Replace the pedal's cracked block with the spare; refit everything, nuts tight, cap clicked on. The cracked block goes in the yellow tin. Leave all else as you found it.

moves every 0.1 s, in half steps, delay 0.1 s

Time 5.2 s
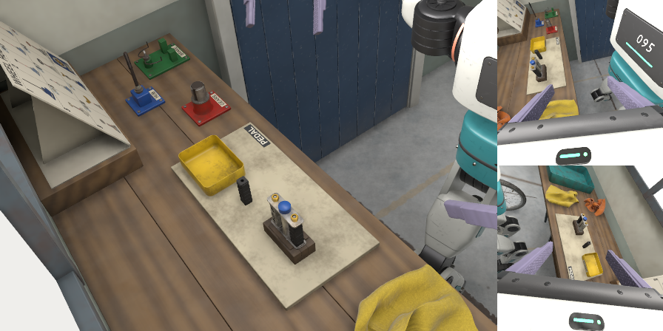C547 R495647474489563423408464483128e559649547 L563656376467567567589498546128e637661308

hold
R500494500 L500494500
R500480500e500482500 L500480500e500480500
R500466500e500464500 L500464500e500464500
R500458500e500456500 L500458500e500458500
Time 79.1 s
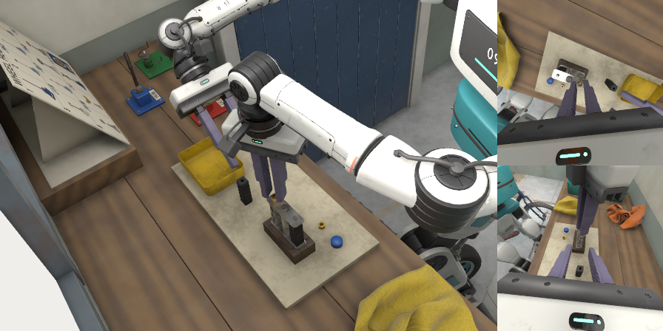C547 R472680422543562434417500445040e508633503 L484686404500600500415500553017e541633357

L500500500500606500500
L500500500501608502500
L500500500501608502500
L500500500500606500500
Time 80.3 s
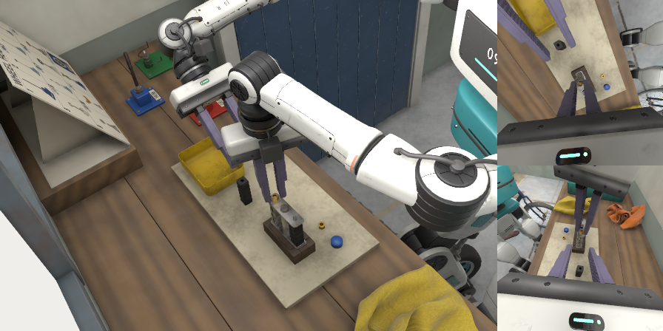C547 R472680422543562434417500445040e508633503 L484686404500600500599500517017e541632357

L500500500500608500500
L500500500500606500500
L500500500500606500500
L500500500500608500500
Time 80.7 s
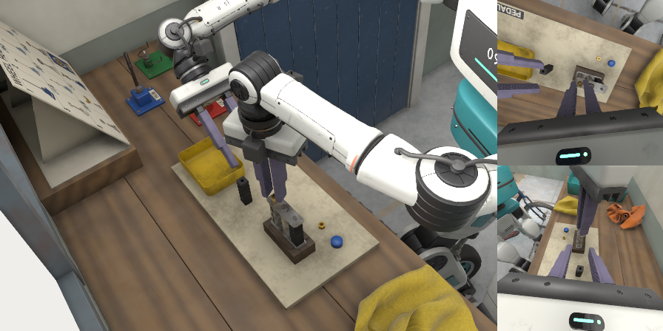C547 R472680422543562434417500445040e508633503 L484686404500600500581500441017e541632357

L500500500500608500500
L500500500500606500500
L500500500500606500500
L500500500500608500500
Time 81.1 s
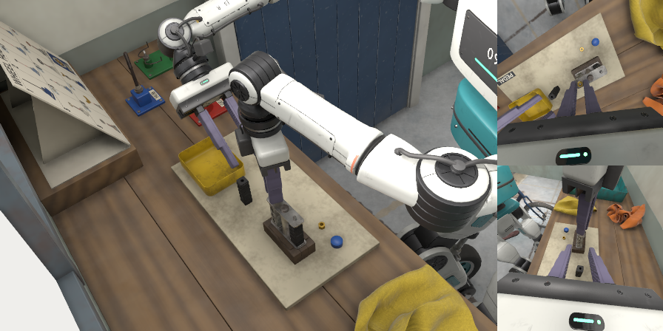C547 R472680422543562434417500445040e508633503 L484686404500600500513500401017e541632356

L500502500500600500500
L500508500500562500500
L500512500500522500500
L500510500
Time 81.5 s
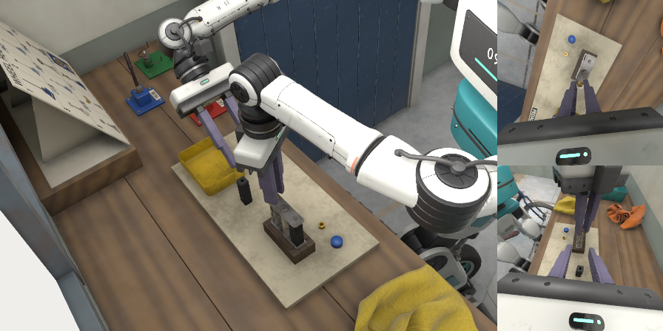C547 R472680422543562434417500445040e508633503 L484687404500600500457500410017e541632356

hold
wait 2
L500498500500500500483
hold
hold
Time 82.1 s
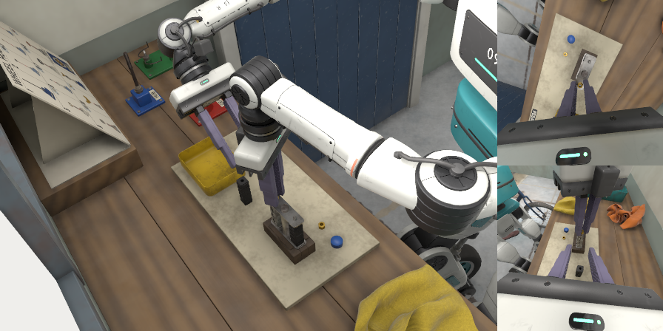C547 R472680422543562434417500445040e508633503 L484688404500600500457500410017e541633356

hold
hold
hold
L500500500500476500500
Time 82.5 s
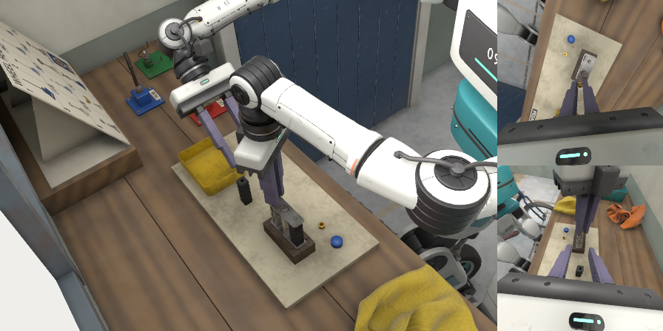C547 R472680422543562434417500445040e508633503 L484688404500600500457500410013e541633356

L500500500500434500500
L500500500500404500500
L500500500500394500500e500508500
L500500500500392500500
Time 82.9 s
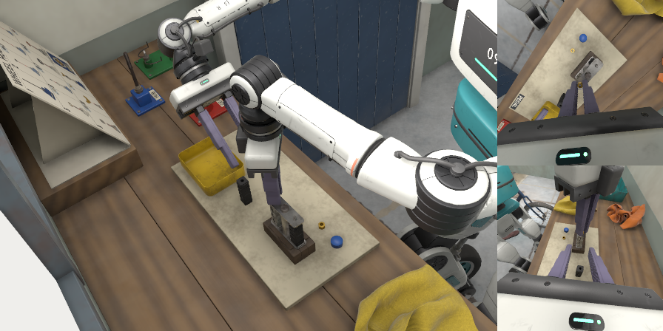C547 R472680422543562434417500445040e508633503 L484688404500600500487500401013e541632356

L500500500500392500500
L500500500500394500500
L500500500500394500500
L500500500502392499500
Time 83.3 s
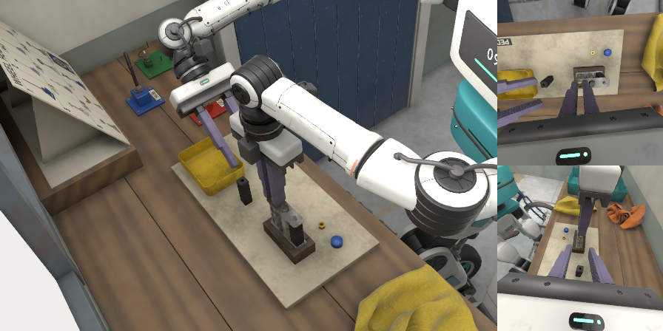C547 R472680422543562434417500445040e508633503 L484688404500600500570500429013e541633356

L500500500502392499500
L500500500500392500500
L500500500500394500500
L500500500500394500500
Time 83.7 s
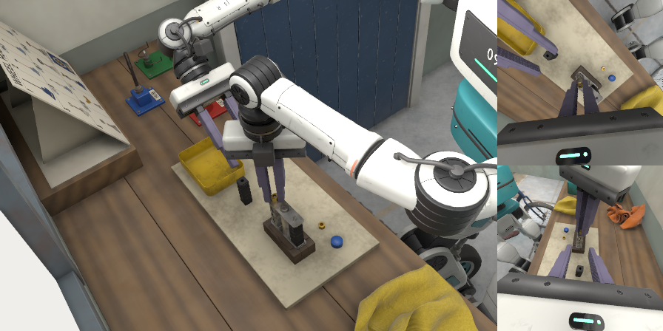C547 R472680422543562434417500445040e508633503 L484688404500600500600500502013e541633356

L500500500500392500500
L500500500500392500500
L500500500500392500500
L500500500500394500500
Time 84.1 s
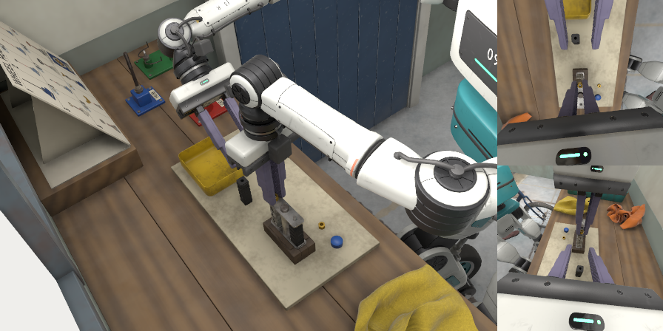C547 R472680422543562434417500445040e508633503 L484688404500600500568500573013e541633356

L500500500500394500500
L500500500500392500500
L500500500500392500500
L500500500500392500500
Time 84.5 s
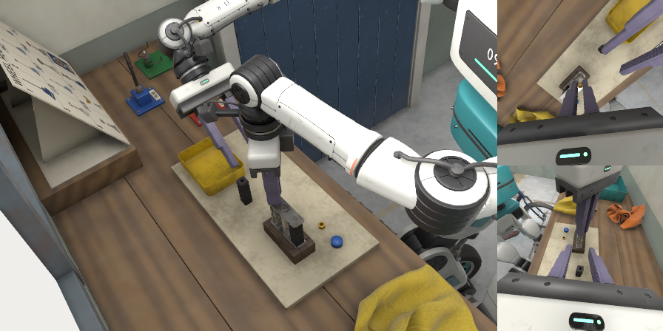C547 R472680422543562434417500445040e508633503 L484688404500600500505500600013e541633356

L500500500500394500500
L500500500500394500500e502508499
L500500500500392500500
L500500500500392500500
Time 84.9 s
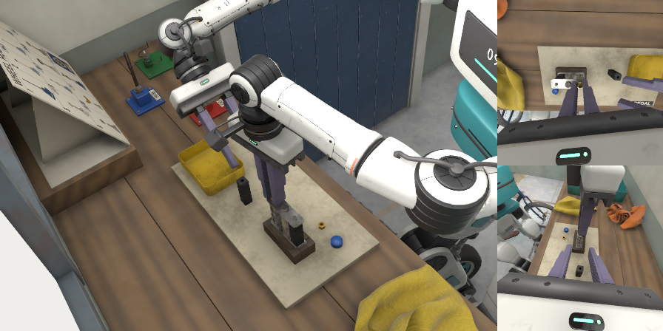C547 R472680422543562434417500445040e508633503 L484688404500600500424500565013e541633357

L500500500500392500500
L500500500500418500500
L500500500500460500500
hold
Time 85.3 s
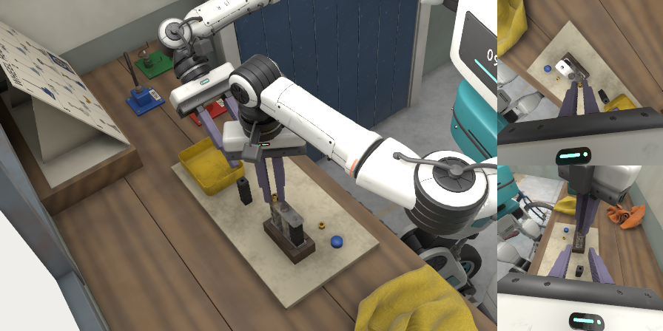C547 R472680422543562434417500445040e508633503 L484687404500600500400500497013e541634357

hold
L500500500500500500510
L500500500500500500504
hold
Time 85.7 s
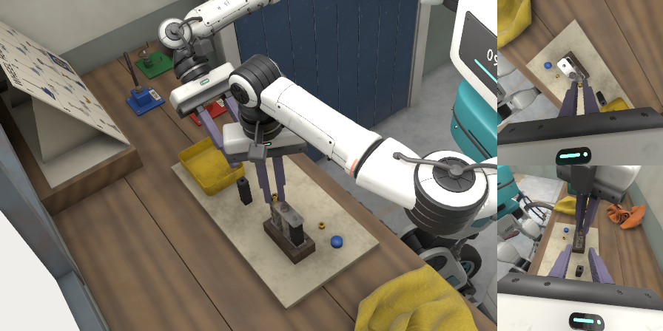C547 R472680422543562434417500445040e508634503 L484687404500600500400500492013e541634357

hold
hold
hold
L500498500
L500494500
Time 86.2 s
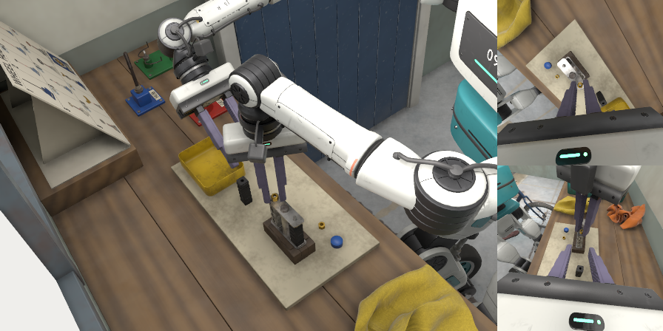C547 R472680422543562434417500445040e508634503 L484687404500600500400500493017e541634357

L500490500500508500500
L500492500500544500500
L500496500500584500500
L500500500500604500500
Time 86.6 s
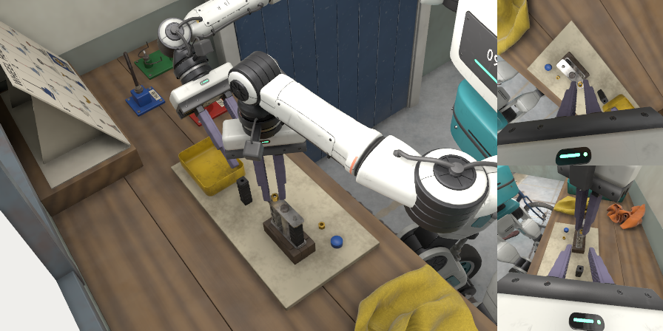C547 R472680422543562434417500445040e508634503 L484686404500600500400500499017e541633357

L500500500500608500500
L500500500500608500500
L500500500500606500500
L500500500500606500500
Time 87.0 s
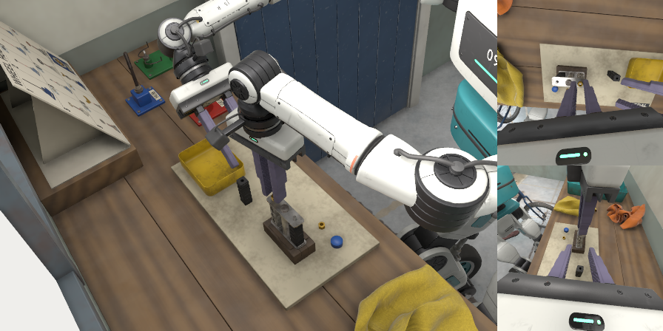C547 R472680422543562434417500445040e508634503 L484686404500600500435500576017e541633357

L500500500500608500500
L500500500500608500500
L500500500500606500500
L500502500500606500500
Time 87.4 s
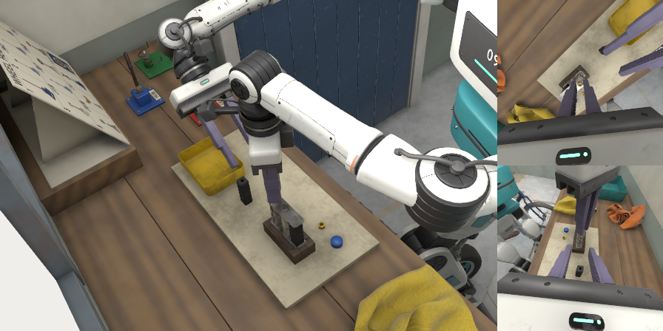C547 R472680422543562434417500445040e508634503 L484686404500600500509501600017e541632357

L500502500502608499500
L500500500502608499500
L500500500500606500500
L500500500500606500500
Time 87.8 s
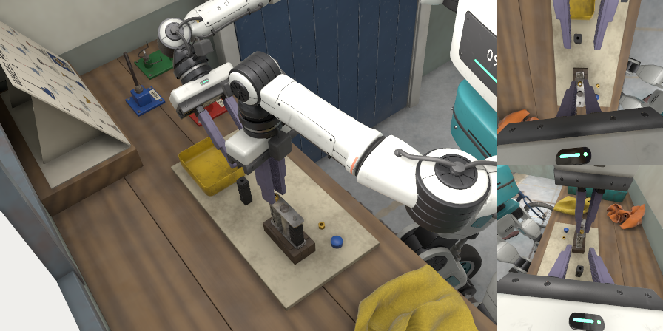C547 R472680422543562434417500445040e508634503 L484686404500600500578500562017e541632357

L500500500500608500500
L500500500500608500500
L500500500500608500500
L500500500500608500500
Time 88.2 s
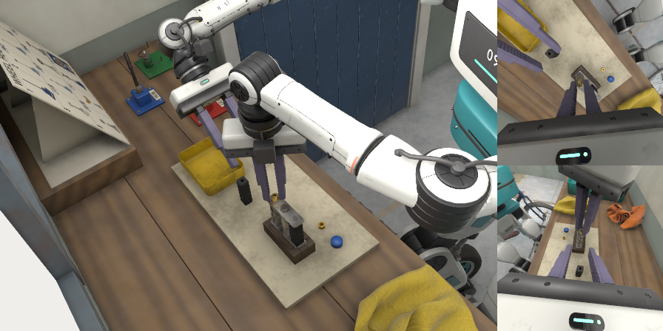C547 R472680422543562434417500445040e508634503 L484686404500600500600500497017e541632357

L500500500500606500500
L500500500500606500500
L500500500500608500500
L500500500500608500500
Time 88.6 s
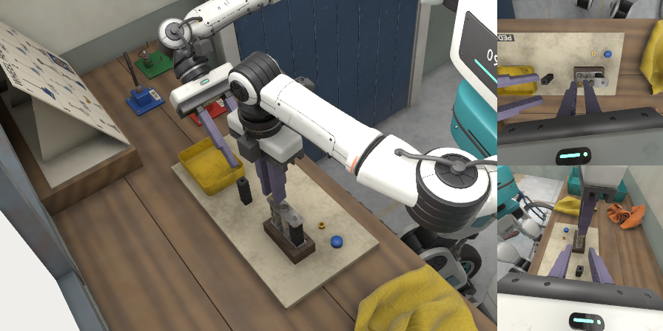C547 R472680422543562434417500445040e508634503 L484686404500600500559500420017e541632357

L500500500500606500500
L500500500500606500500
L500500500500600500500
L500506500498564501500
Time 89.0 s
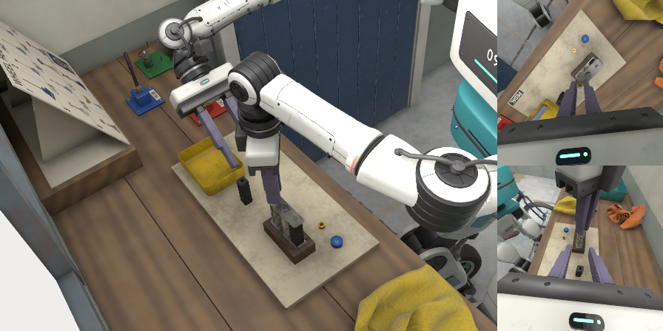C547 R472680422543562434417500445040e508634503 L484686404500600500483500401017e541632357

L500512500
hold
hold
hold
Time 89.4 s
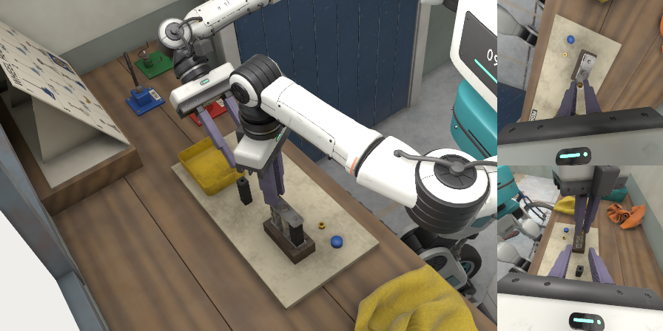C547 R472680422543562434417500445040e508634503 L484687404500600499456500410017e541633357

L501500502500500500483
hold
L500500500
hold
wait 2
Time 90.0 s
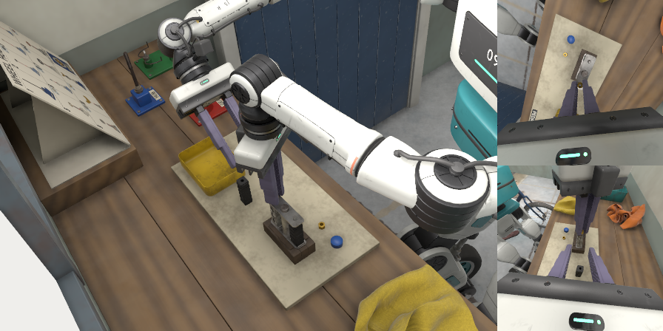C547 R472680422543562434417500445040e508634503 L484688404500600500456500410013e541633357

L500500500500476500500
L500500500500434500500
L500500500500404500500
L500500500500394500500
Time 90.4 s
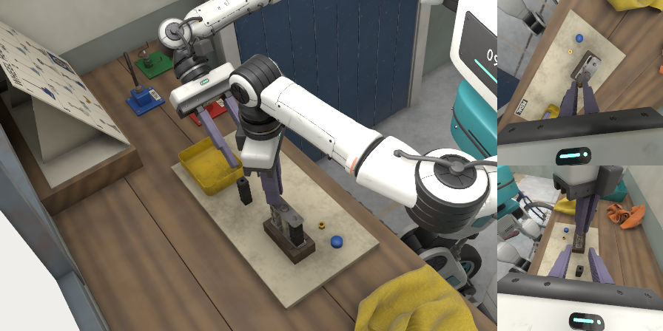C547 R472680422543562434417500445040e508634503 L484688404500600500487500401013e541633357

L500500500500392500500
L500500500500392500500e498508501
L500500500500394500500
L500500500500394500500
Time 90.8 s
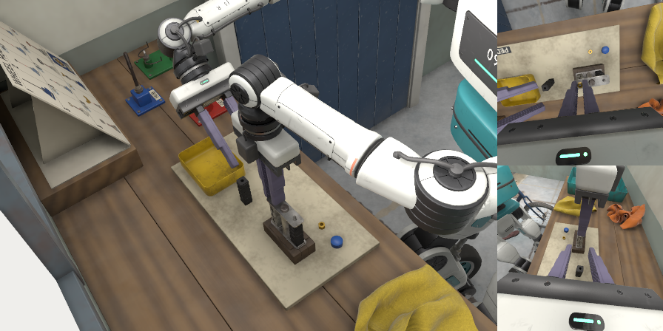C547 R472680422543562434417500445040e508633503 L484687404500600500563500422013e541633357

L500500500500392500500
L500500500500392500500
L500500500500394500500
L500500500500394500500
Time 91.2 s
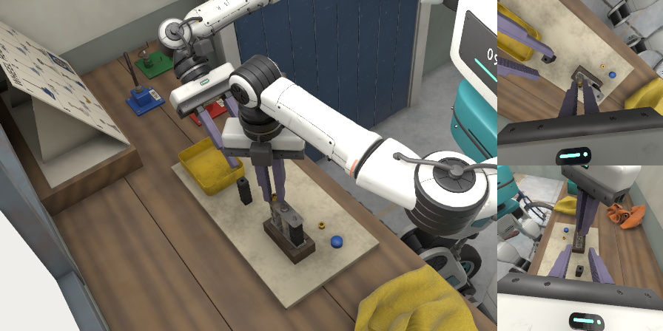C547 R472680422543562434417500445040e508633503 L484687404500600500600500491013e541634357

L500500500500392500500
L502500499500392500500
L502500499500392500500
L500500500500392500500
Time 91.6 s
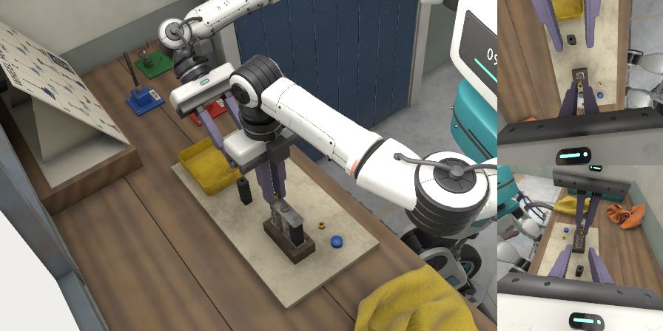C547 R472680422543562434417500445040e508633503 L484687404500600500575500566013e541634356

L500500500500394500500
L500500500500394500500
L500500500500392500500
L500498500500392500500
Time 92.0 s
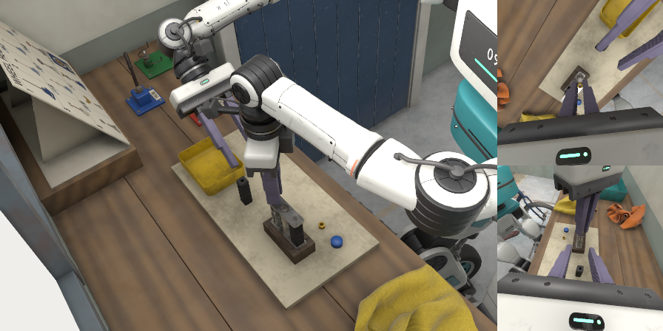C547 R472680422543562434417500445040e508633503 L484687404500600500505500600013e541633356

L500498500500392500500
L500498500500394500500
L500498500500394500500
L500498500500392500500
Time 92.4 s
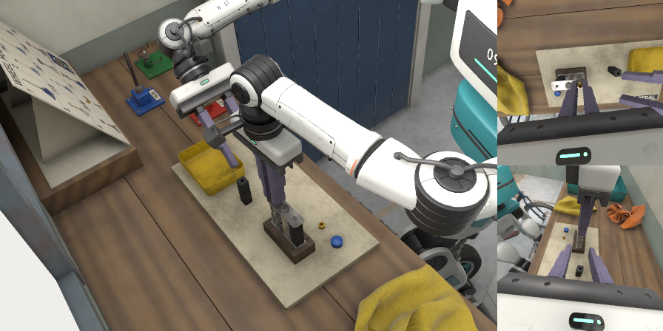C547 R472680422543562434417500445040e508633503 L484687404500600500431500573013e541633356

L500498500500392500500e499508503
Re499498498 L501498502500392500500
L501500502500416500500
L500500500500460500500
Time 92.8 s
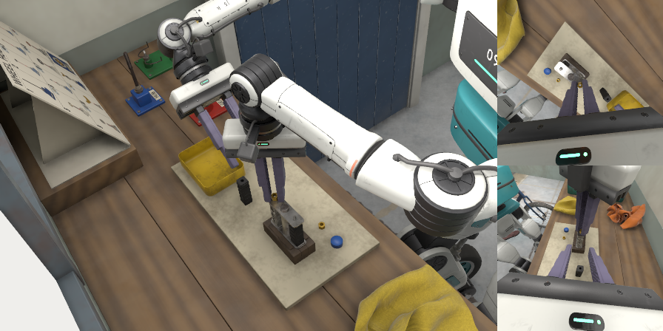C547 R472680422544562435417500445040e508633503 L484687404500600500400500502013e541634357

hold
hold
L500498500500500500510
L500498500500500500504
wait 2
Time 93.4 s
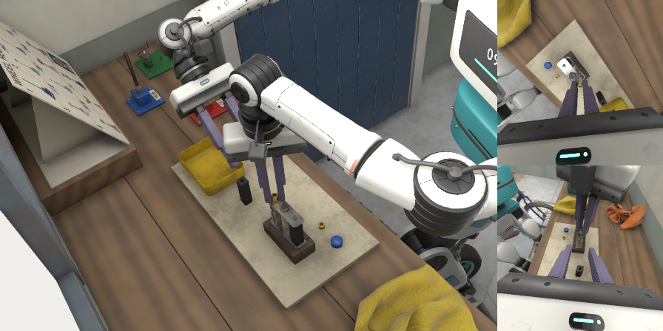C547 R472680422543562434417500445040e508633503 L484687404500600500400500493013e541634357

hold
hold
hold
L500496500
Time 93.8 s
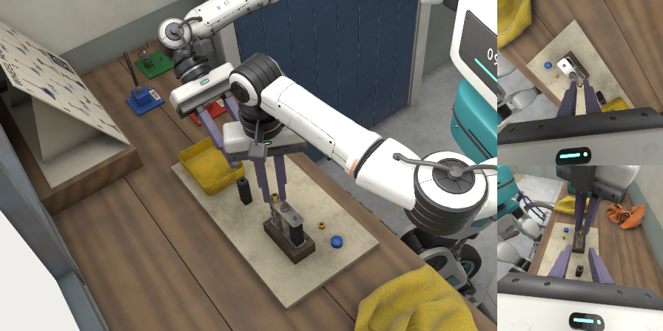C547 R472680422543562434417500445040e508633503 L484687404500600500400500493017e541634357

L500492500500508500500
L500494500500544500500
L500498500500584500500
L500500500500604500500
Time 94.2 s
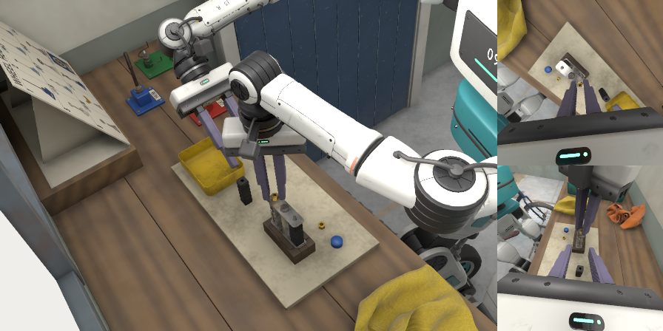C547 R472680422543562434417500445040e508633503 L484686404500600500401500515017e541633357

L500500500500608500500
L500500500500608500500
L500500500500606500500
L500500500500606500500
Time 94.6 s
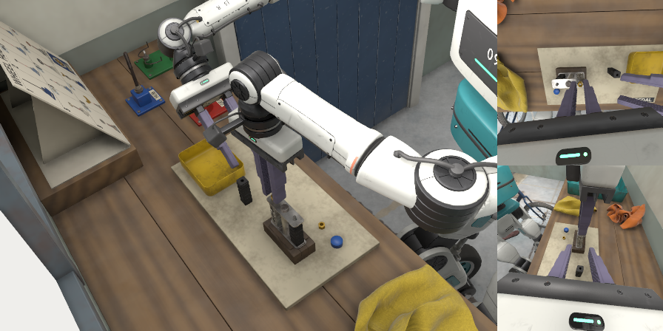C547 R472680422543562434417500445040e508633503 L484686404500600500443500582017e541633357

L500500500500608500500
L500498500500608500500
L500498500500608500500
L500500500500606500500
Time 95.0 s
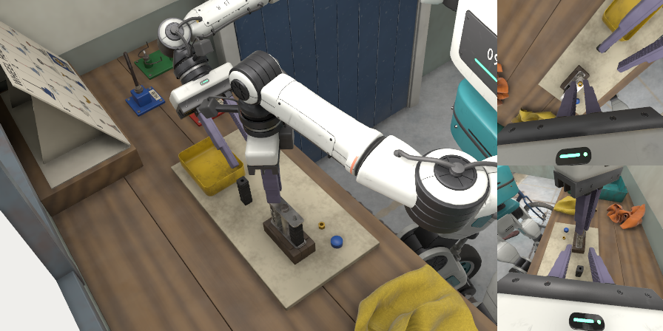C547 R472680422543562434417500445040e508633503 L484686404500600500519500598017e541633357

L500502500500606500500
L500500500500608500500
L500500500500608500500
L500500500500606500500
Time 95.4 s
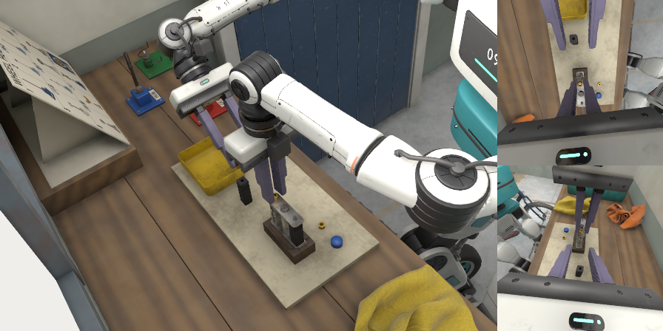C547 R472680422543562434417500445040e508633503 L484686404500600500584500554017e541632356

L500500500500606500500
L500500500500608500500
L500500500499608498500
L500500500499608498500
